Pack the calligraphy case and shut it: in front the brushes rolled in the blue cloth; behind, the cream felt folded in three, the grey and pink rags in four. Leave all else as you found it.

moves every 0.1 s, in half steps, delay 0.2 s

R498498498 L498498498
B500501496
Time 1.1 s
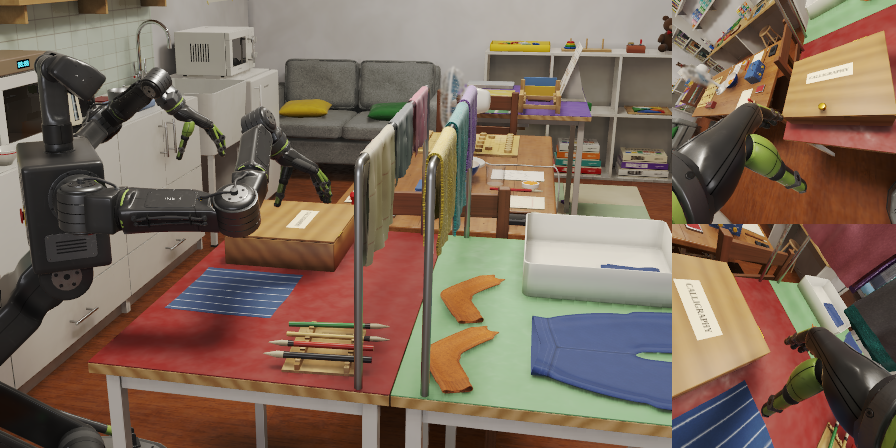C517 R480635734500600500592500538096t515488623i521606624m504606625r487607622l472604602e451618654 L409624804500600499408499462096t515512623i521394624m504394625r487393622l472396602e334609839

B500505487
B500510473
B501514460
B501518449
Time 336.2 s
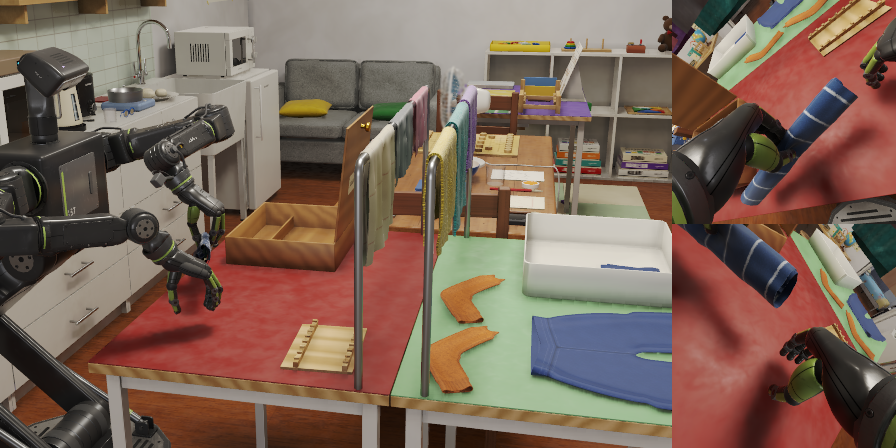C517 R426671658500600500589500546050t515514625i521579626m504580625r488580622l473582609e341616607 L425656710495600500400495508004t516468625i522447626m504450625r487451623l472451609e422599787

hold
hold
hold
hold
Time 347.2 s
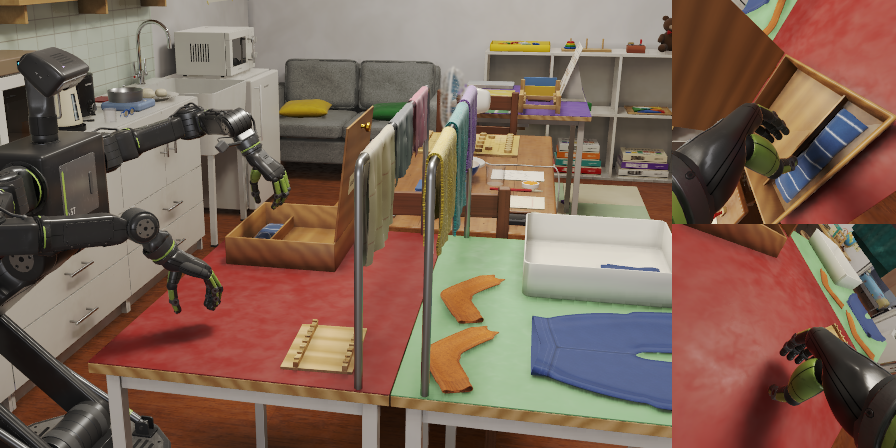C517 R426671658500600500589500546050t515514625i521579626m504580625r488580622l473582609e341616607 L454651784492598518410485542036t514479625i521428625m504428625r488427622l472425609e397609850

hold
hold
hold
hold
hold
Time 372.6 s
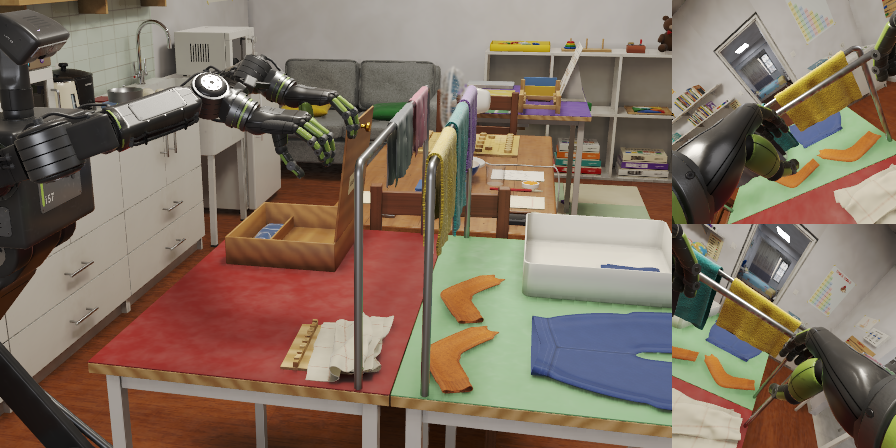C517 R489592619544590501588457479046t515516625i521577626m504578625r487578622l473580609e387572576 L499592664539590480412543520046t515484624i521422626m504423626r488422622l473420609e428573747

R475588506504498515500 L475588506502500512500
R479586505502500512500 L481588505504500515500
R483584505502500512500 L485584504504500513500
R485584504502500512500 L485582504502500512500
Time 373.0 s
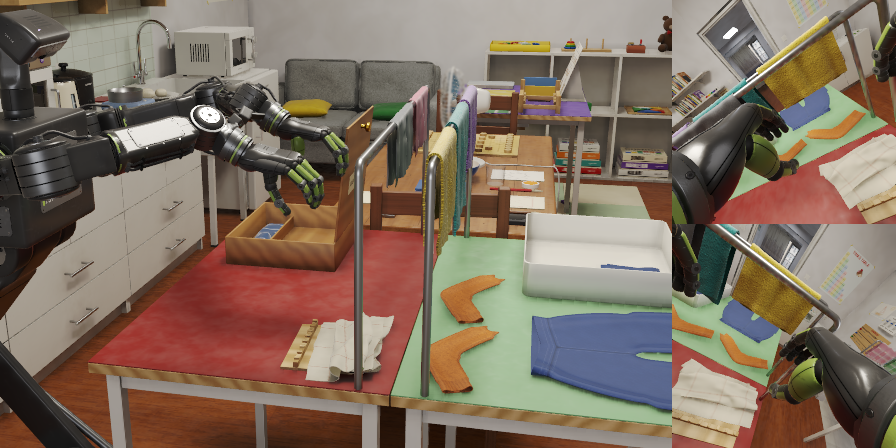C517 R484611620535594503592466479046t515516625i521577626m504578625r487578622l473580609e387578573 L494612665530594482408533520046t515484624i521422626m504423626r488422622l473420609e429580751

R486582502502500512500 L488584502502500512500e504532501
R487582504502500511500 L489582502502500511500
R489574502503500509500 L491574503503500509500
R493562503503500509500 L494562501503500509500
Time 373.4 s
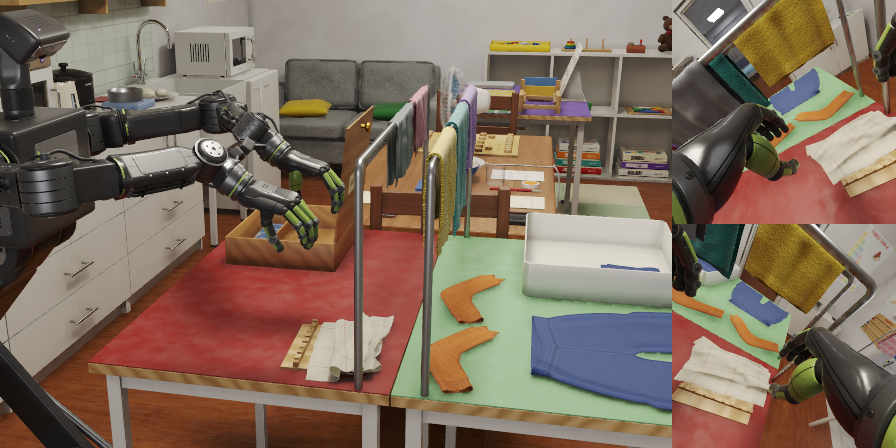C517 R482628621528596504594474479046t515516625i521577626m504578625r487578622l473580609e387586572 L492628666523596484406526521046t515484624i521422626m504423626r488422622l473420609e430588751

R496542501503500507500 L496544501501500506500
R496530501501500504500 L498528502501500504500
L498514502
R498502502
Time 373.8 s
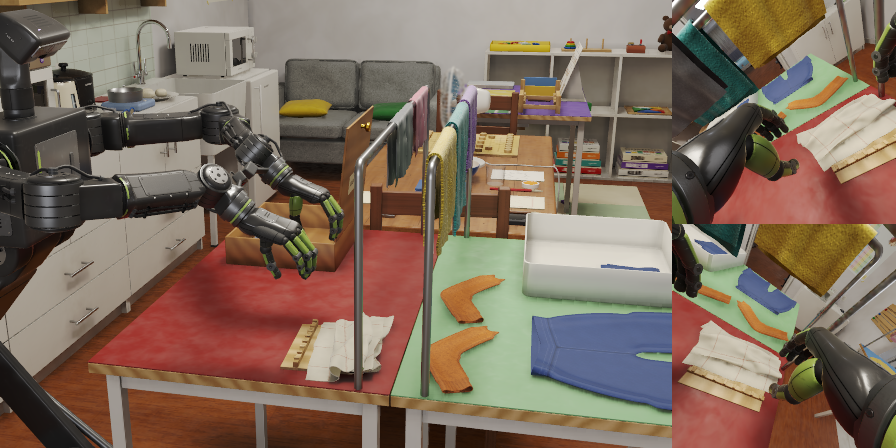C517 R481639621523597506595479478046t515516625i521577626m504578625r487578622l473580609e388590572 L491639666518597485404521521046t515484624i521422626m504423626r488422622l473420609e431593750

hold
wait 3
R500498500
L500496500
hold
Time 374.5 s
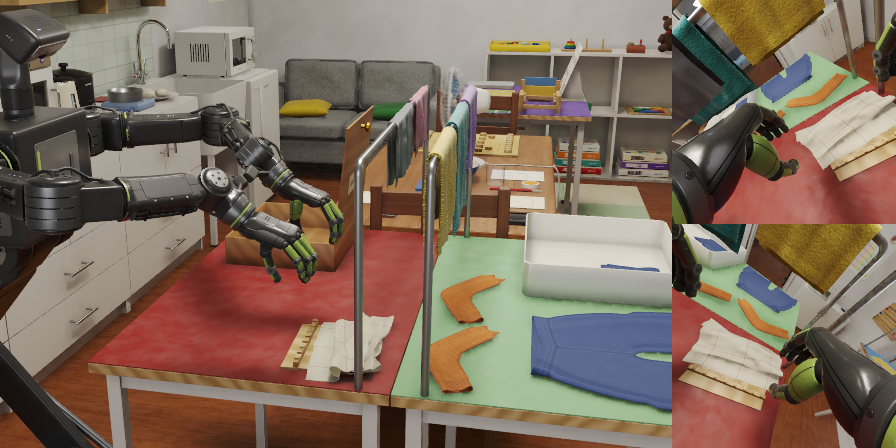C517 R481639621523597506595479478046t515516625i521577626m504578625r487578622l473580609e388591572 L491640666518597485404521521046t515484624i521422626m504423626r488422622l473420609e431593750

hold
hold
R505508497500498500500 L501510494498498498500
R514520490500494498500 L504524486498496498500
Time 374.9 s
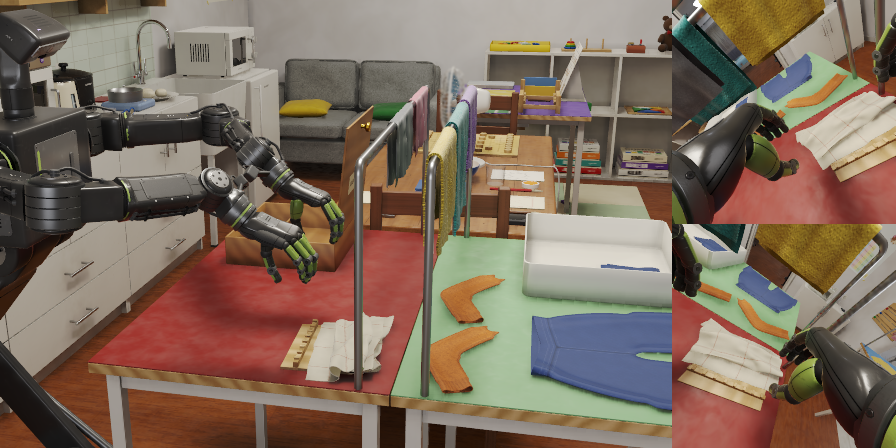C517 R481640621523597506595479478046t515516625i521577626m504578625r487578622l473580609e388591572 L491639666518597485404521521046t515484624i521422626m504423626r488422622l473420609e431593750

R521534483503492496500 L507538479498494498500e505520470
R528544478503490496500 L512546474496490497500e506520461
R532550477501488496500e505528507 L513554470497488495500e506530452
R532554477501486496500e508528511 L511556469497488495500
